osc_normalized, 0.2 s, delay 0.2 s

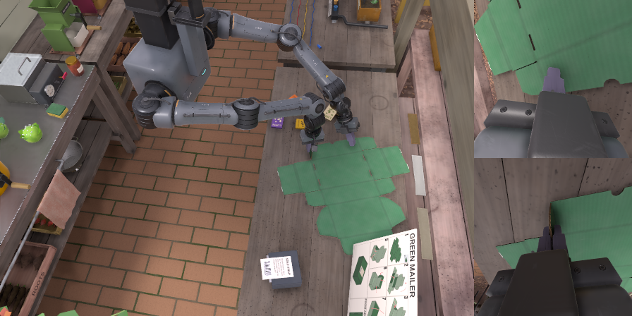R 564 63 53, 0 0 -100, 85 53 0, 7. L 732 173 30, 46 -24 -85, -88 0 -47, 0. Base. Camera 718 -830 1408, -28 46 -85, 92 39 -9

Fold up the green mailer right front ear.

[0.003, 0.003, 0.000, 0.000, 0.000, 0.000, 0.99, 0.000, 0.000, 0.000, 0.000, 0.000, 0.000, 0.99, 0.000, 0.000, 0.000]
